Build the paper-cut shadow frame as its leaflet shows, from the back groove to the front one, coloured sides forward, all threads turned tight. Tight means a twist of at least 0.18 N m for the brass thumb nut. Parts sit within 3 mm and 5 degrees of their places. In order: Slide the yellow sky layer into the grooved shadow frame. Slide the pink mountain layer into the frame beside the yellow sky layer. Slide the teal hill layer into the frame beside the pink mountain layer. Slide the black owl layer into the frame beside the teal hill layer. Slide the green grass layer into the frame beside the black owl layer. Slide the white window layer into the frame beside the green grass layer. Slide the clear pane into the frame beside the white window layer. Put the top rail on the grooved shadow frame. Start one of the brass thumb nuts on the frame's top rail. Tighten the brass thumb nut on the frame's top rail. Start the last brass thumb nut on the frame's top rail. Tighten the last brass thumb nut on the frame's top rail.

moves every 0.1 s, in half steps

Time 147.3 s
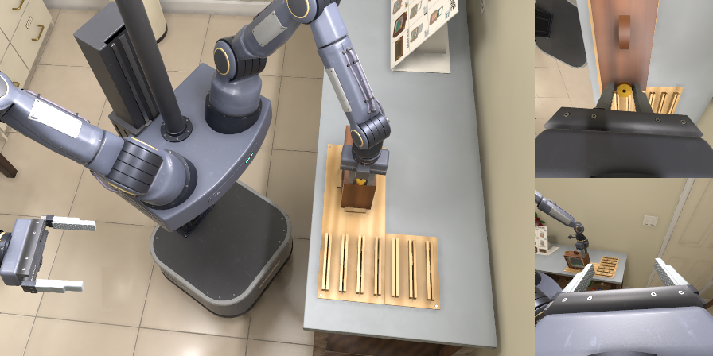C561 R409714333598521501504485401110e349697411 L542803416500600500600500491034e511691464

L501498503500392500500e472492469
L501500503500392500500
L499500502500392500500
L499500502500392500500
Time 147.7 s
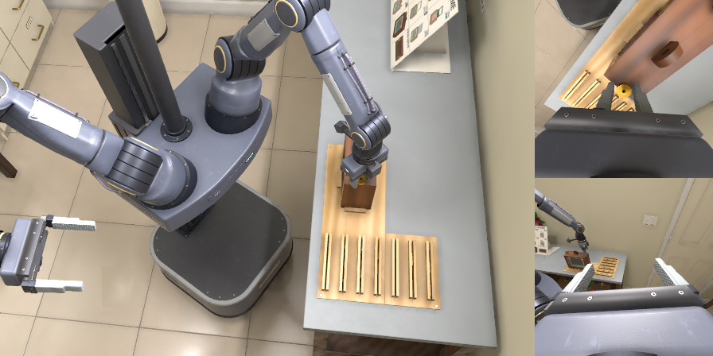C561 R409714333598521501504485401110e349697411 L542803416500600500582500557034e506689458

L499498502500392500500
L501498503500392500500
L501500503500392500500
L501500503500390500500
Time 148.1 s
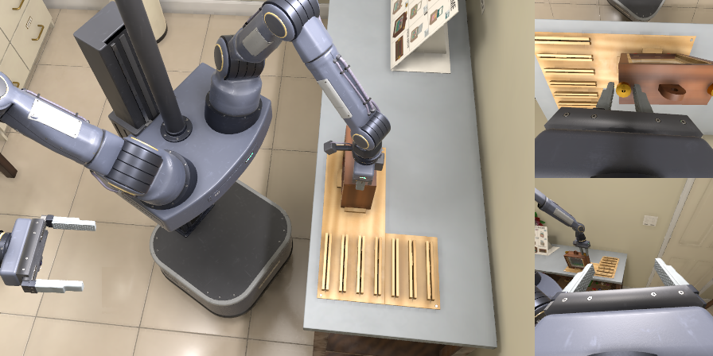C561 R409714333598521501504485401110e349697411 L543803416500600500507500600034e500689451

L499500502500394500500
L499498502500394500500e465506462
L499500502500394500500
L501500503498392499500
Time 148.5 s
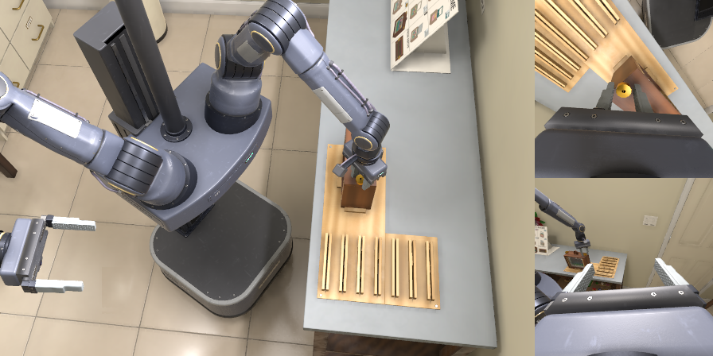C561 R409714333598521501504485401110e349697411 L542803416500600500435500576034e493691444

L501500503500392500500
L501498503500394500500
L499498502500392500500
L498500503500392500500
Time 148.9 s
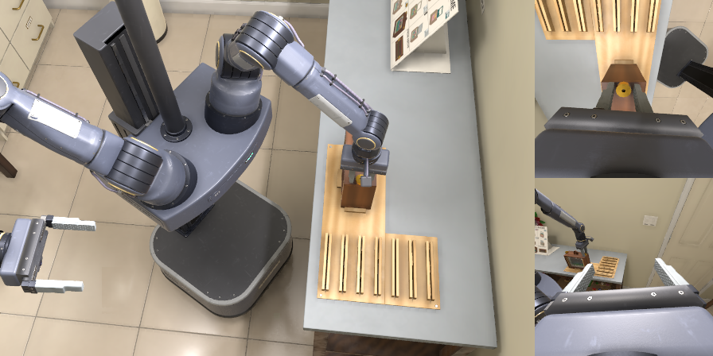C561 R409714333598521501504485401110e349697411 L542803416500600500400500508034e487693436

L501500503500390500500
L501500503500400500500
L501500503500436500500
L501500503500476500500
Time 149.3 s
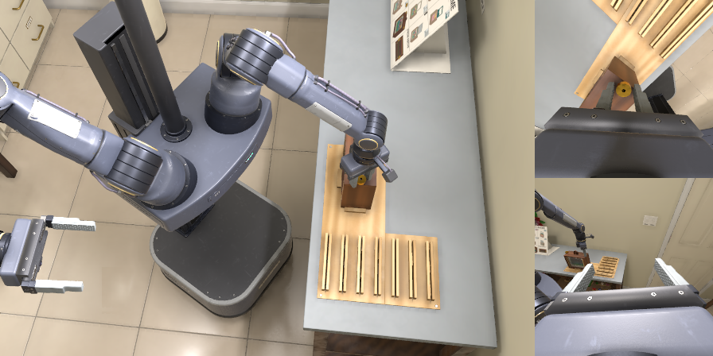C561 R409714333598521501504485401110e349697411 L542803416500600500412500452034e482697430

hold
L499498502500500500466
hold
hold
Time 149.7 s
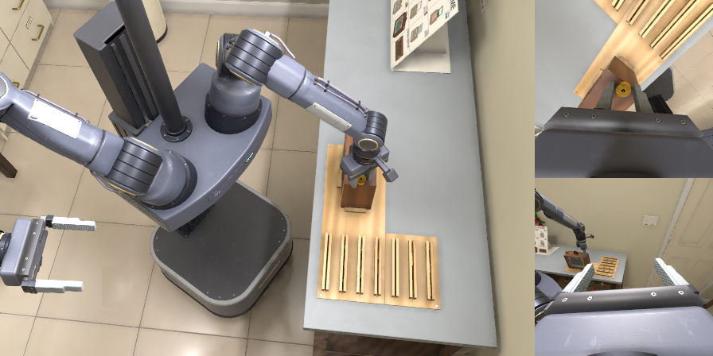C561 R409714333598521501504485401110e349697411 L542803416500600500413500452030e482697430

L501500503
hold
L501500503
hold
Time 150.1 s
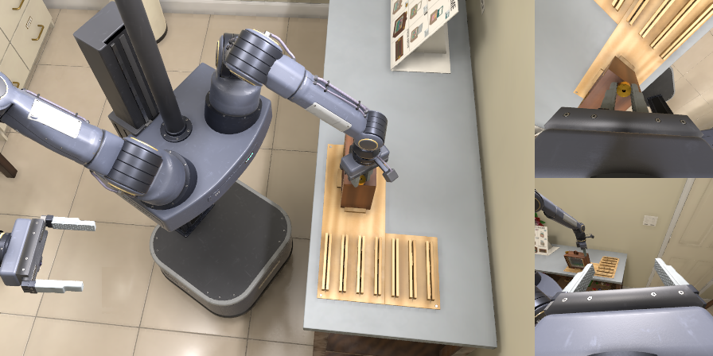C561 R409714333598521501504485401110e349697411 L542803416500600500412500452024e482697430

hold
hold
hold
L502502504
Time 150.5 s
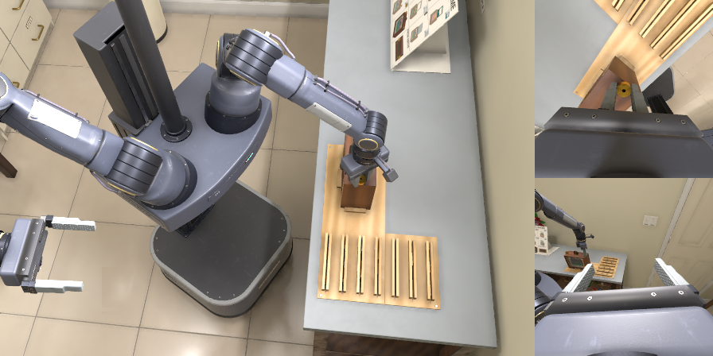C561 R409714333598521501504485401110e349697411 L542803416500600500412500452024e482697430

hold
hold
hold
L502502504500544500500
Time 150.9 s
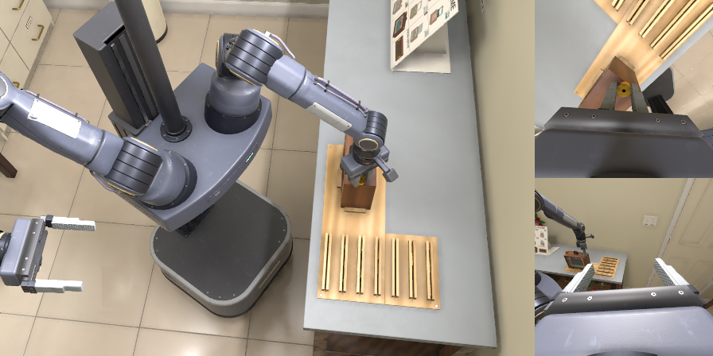C561 R409714333598521501504485401110e349697411 L542803416500600500411500455024e482697430

L502502504500588500500
L502502504500606500500e525480534
L502502504500608500500
L501502503500610500500
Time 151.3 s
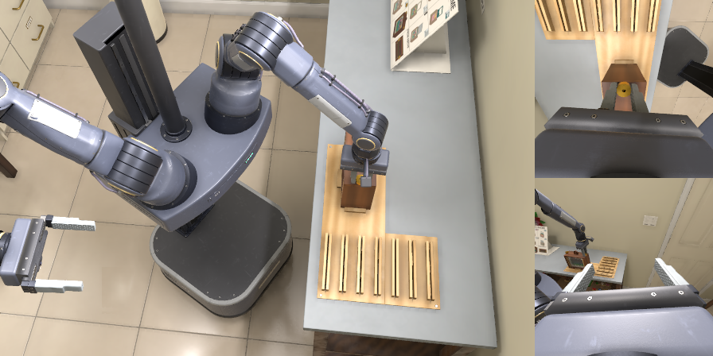C561 R409714333598521501504485401110e349697411 L542803416500600500404500529024e487694436

L501502503500610500500
L501502503500608500500
L501502503500610500500
L501502503500608500500
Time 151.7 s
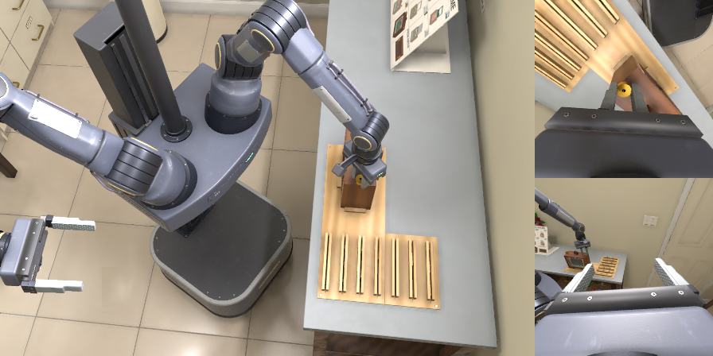C561 R409714333598521501504485401110e349697411 L542803416500600500452500588024e494690444

L501502503500608500500
L499502504500610500500
L499502504500608500500
L499502504500610500500
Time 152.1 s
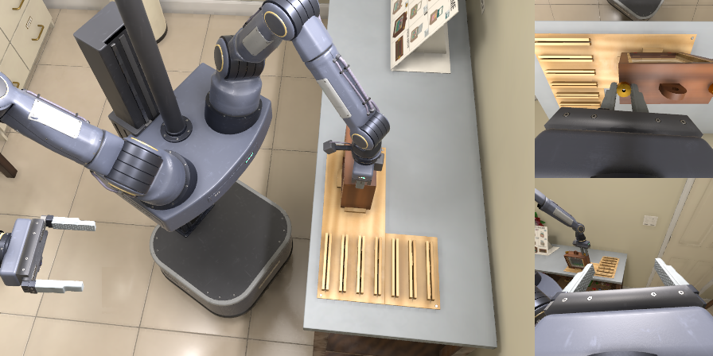C561 R409714333598521501504485401110e349697411 L542803416501600500528500596024e500689452

L499502504502608501500e527502525
L499502504502610501500
L499502504500610500500
L501502506500608500500
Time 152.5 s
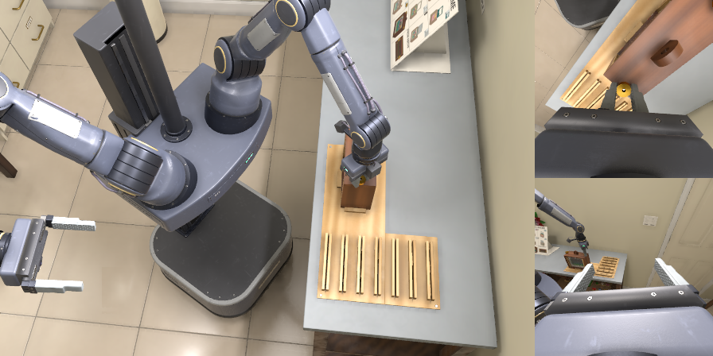C561 R409714333598521501504485401110e349697411 L542803415500600500588500547024e506690458

L501502506500608500500
L501502506500608500500
L501502506500608500500
L501502506500608500500
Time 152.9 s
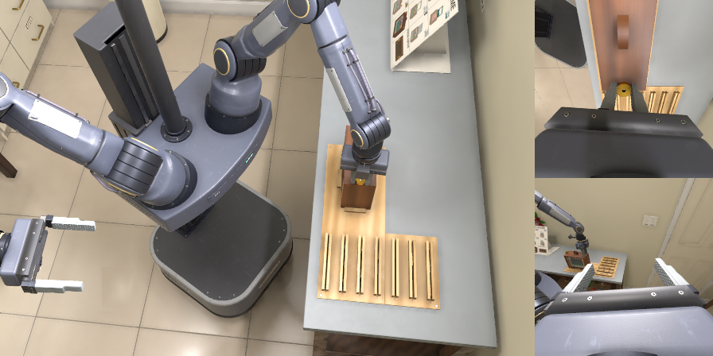C561 R409714333598521501504485401110e349697411 L542803415500600499596500472024e512691464

L501502506500608500500
L501502506500610500500
L501502506501610498500e519510515
L501502506501606498500
